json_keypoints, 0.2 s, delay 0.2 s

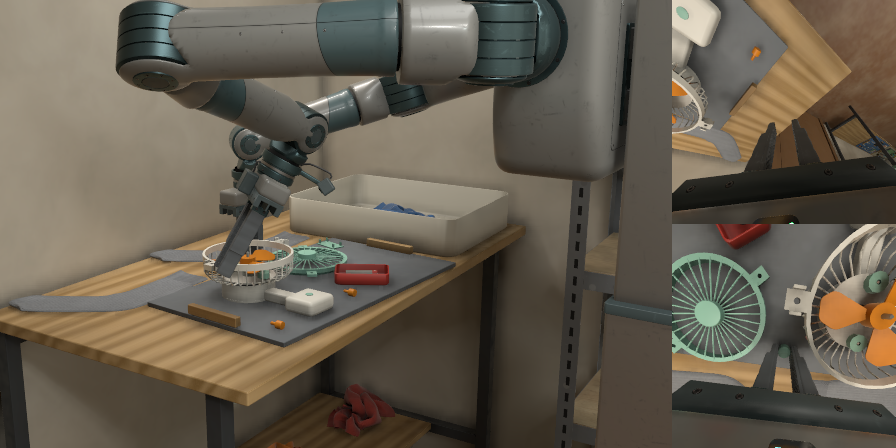R 728 -55 30, 0 0 -100, 4 100 0, 21. L 527 252 142, 34 37 -86, -73 68 1, 29. Base. Camera -400 1298 569, 54 -80 -25, -83 -56 0
{"right": {"points": [728.2, -55.3, 150.0, 727.5, -75.5, 30.0, 729.3, -34.6, 30.0]}, "left": {"points": [486.8, 207.5, 245.5, 509.1, 269.0, 141.9, 545.4, 235.3, 141.6]}, "base": [0.0, 0.0, 0.000]}

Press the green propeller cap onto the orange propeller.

{"right": {"points": [724.2, -51.2, 237.0, 724.0, -60.8, 117.0, 724.9, -40.9, 117.1]}, "left": {"points": [486.8, 207.5, 245.6, 509.2, 269.0, 142.1, 545.4, 235.3, 141.7]}}
